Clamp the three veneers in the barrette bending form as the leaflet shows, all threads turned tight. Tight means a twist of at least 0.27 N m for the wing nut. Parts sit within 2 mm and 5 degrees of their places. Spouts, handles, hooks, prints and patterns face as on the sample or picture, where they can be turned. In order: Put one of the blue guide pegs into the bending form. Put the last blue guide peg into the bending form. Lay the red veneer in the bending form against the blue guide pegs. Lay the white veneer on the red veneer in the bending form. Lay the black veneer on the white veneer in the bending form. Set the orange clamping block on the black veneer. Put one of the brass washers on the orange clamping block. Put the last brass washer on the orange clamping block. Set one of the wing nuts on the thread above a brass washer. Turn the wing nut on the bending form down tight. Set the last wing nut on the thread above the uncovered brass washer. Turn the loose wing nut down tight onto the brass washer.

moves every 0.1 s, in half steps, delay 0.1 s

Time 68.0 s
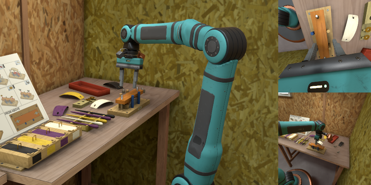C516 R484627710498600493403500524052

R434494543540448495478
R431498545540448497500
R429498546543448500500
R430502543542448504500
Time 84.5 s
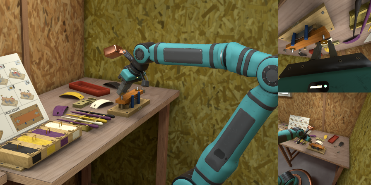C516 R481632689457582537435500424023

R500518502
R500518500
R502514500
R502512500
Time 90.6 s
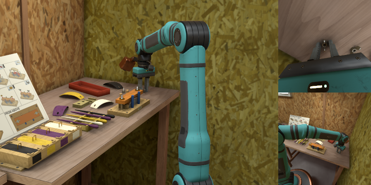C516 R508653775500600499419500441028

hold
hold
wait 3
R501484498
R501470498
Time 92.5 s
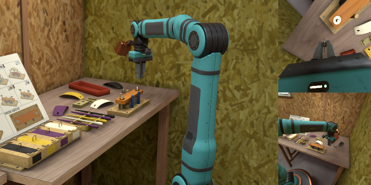C516 R502627738500600501419501441014

R489512429
R493508452
hold
R500498490
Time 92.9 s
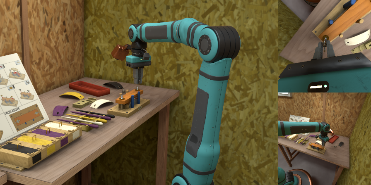C516 R500630725500600500419500441014

R501498498
hold
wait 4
R501504498
R501512498
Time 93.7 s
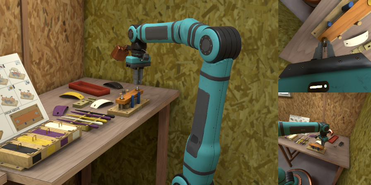C516 R500630725500600500419500441014

R501518498500500498500
R502518500
R502516500
R504514499
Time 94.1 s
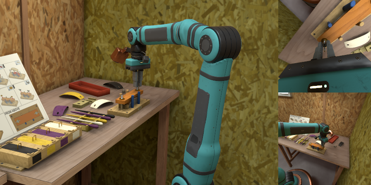C516 R500633725501600500419500441014

R503508497
hold
R501500498
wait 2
R502500500500544500500
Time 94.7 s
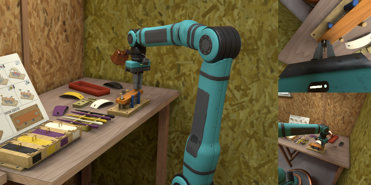C516 R500635725500600500419500441014

R502500500500588500500
R502500500502616500500
R502500500502620500500
R501500498502620500500
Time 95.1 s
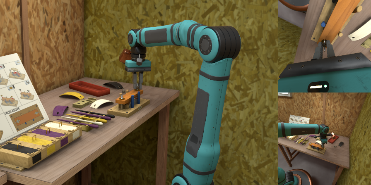C516 R500635725500600500400500500014

R501500498502620500500
R501500498502620500500
R501500498500614500536
R502500500500578500500
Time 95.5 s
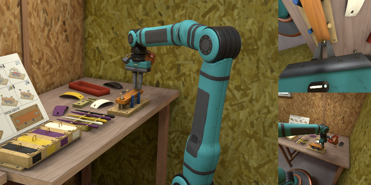C516 R500635725500600500423500564014

R501498498
R506488492
R509482487
R513480485
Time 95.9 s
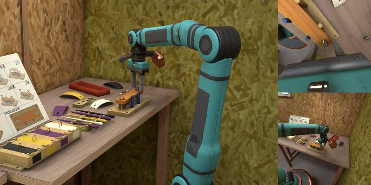C516 R500634724500600500441500580050

R515484486
R527490493500494500500
R542496502500488500500
R544498496500484500500
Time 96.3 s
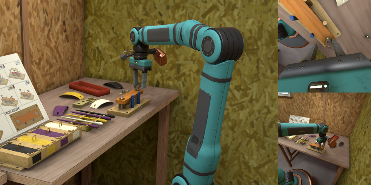C516 R504632723500600500439500579050

R537498483500484500500
R514498466502484500500
R498498459502484500500
R479498462500484498500
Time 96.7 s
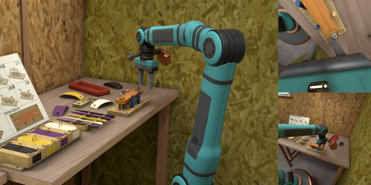C516 R509632719500600501430499571051

R465498473498482499500
R462498495500482500500
R469498516500482502500
R488498536500484502500
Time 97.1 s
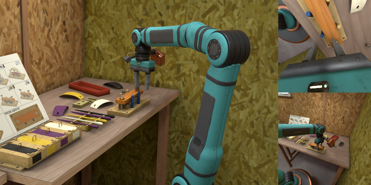C516 R502632717501600500422500563050

R503498547500484500500
R523498546500484500500
R540500538500484500500
R547498516500484502500
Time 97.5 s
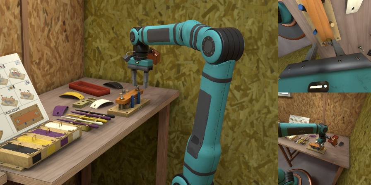C516 R505632725501600500416501554051

R542498494500484500500
R526498473502484500500
R511498458502484500500
R489498455500484500500
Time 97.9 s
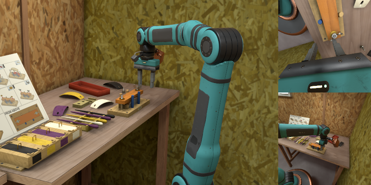C516 R510633722500600500411500545051

R475498463500484500500
R465498482500482500500
R466498504500482500500
R476500528498482500500
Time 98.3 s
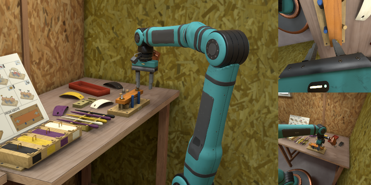C516 R505632718501600500406500535050

R488500544498484500500
R508498552500484502500
R526498547500484502500
R538498528500484502500
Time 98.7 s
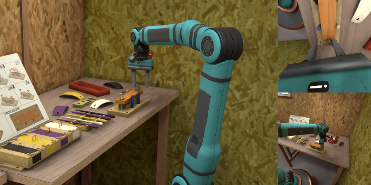C516 R504633725500600500403500525051

R539498507500484500500
R533498482502484500500
R524498463502484500500
R506498455502484500500
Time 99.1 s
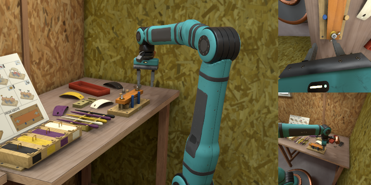C516 R510633726500600500401500514051

R489498455500484498500
R473498472500482498500
R465498492500482500500
R467498518500482500500
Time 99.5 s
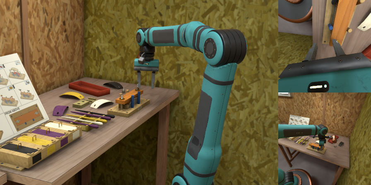C516 R508633720501600500400501504050

R476498537499484502500
R491500549498484500500
R508500552500484502500
R526500539500484500500
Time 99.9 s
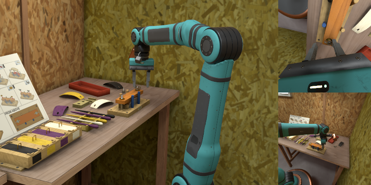C516 R504633728501600500400501492051

R535496518500484502500
R537498493500484500500
R532498472502484500500
R519498458502484500500
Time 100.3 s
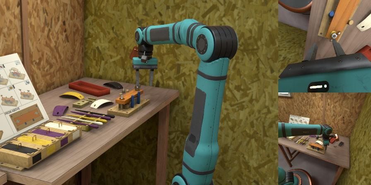C516 R509633730500600499402500482051

R503496454500484500500
R483498463500482500500
R469498481500482500500
R462500505500482500500
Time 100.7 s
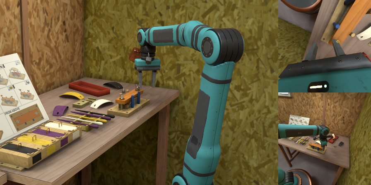C516 R509633723500600500404500472050

R464500523498484500500
R477498524
R489498513500496500500
hold
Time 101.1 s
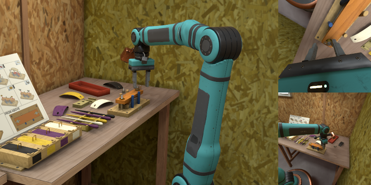C516 R503633726501600499407500464050

hold
hold
hold
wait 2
R502486500
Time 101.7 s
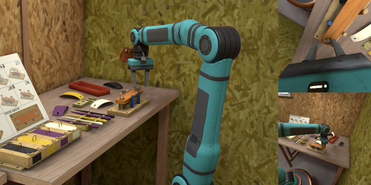C516 R503633726501600500407501463050

R500476502
R493468520500506502500
R482470545500512500500
R467478578500520500500
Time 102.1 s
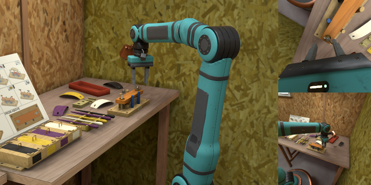C516 R501628730500600500406500467050

R456490599500524500500
R450500611500528500500
R451506613500530500478
R452520610500528500500
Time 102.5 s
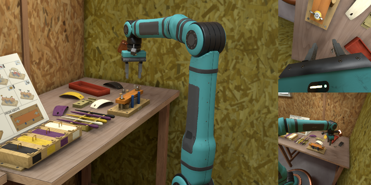C516 R492628750501600499401501484047

R455536603502526501500
R463550587502522501500
R471554567502516500500
R482544543500510500500
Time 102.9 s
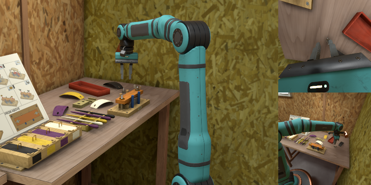C516 R484637767500600500400500499028

R488528526500506500500
R496512511
hold
hold
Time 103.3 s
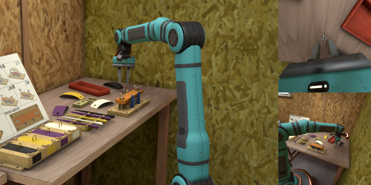C516 R483641771500600500400500501028

hold
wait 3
R501504498500502500500
R501514498
R501530498502502501500
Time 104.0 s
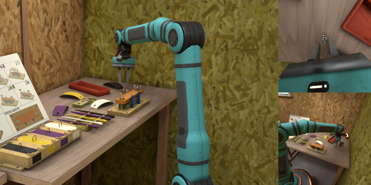C516 R483642771501600500400501502028

R501542496502502501500
R501544496
R500538498
R501528498
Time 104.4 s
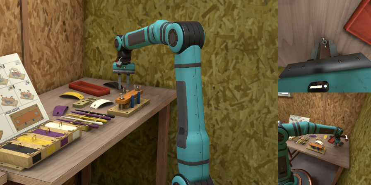C516 R483650771500600500400500503028

R501518498
R501508498
hold
hold
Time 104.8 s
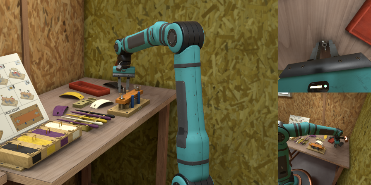C516 R483653771500600500400500503028

R501498498500500500472
hold
hold
hold
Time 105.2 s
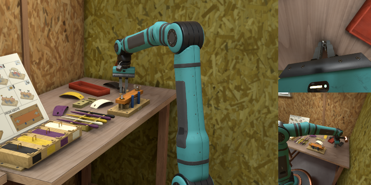C516 R483653771500600500400500503015

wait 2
R501486498
R501472498
R503446495
R502424491500498500500
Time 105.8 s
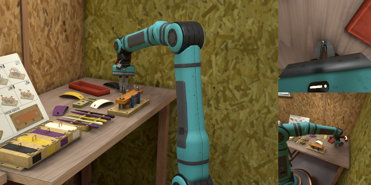C516 R483647770500600500400500503015

R502400483500494500500
R501392471500492500500
R500408440500488500500
R501434409500484500500
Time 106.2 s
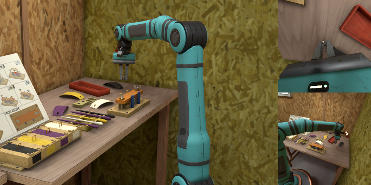C516 R483630763500600501400500497015

R502466387500482500500
R502484378500482502500
R501496374498482500500
R501498374498482500500
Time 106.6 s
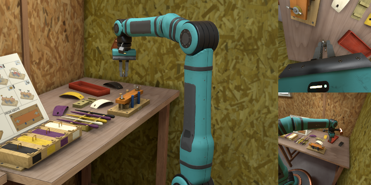C516 R483627744500600501401500486015

R501498374498482500500
R501498374500482500500
R500498372500482500500
R500498372500482500500
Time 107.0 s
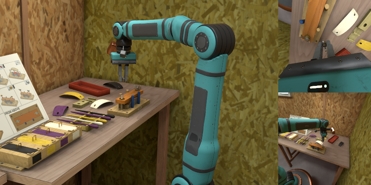C516 R483627717500600501404501473015

R501500374499482502500
R501504376499482502500
R500510389498484500500
R500512405498488500500
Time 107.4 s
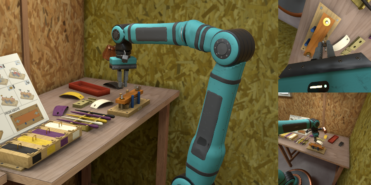C516 R483628695500600501407500462015

R500512432498492500500
R502508456498494500500
R501502479
hold
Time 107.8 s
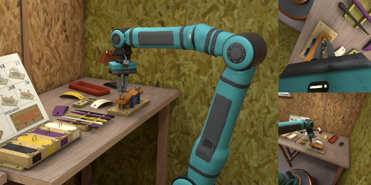C516 R483630688500600500409500459015

hold
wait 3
R502498501
hold
hold
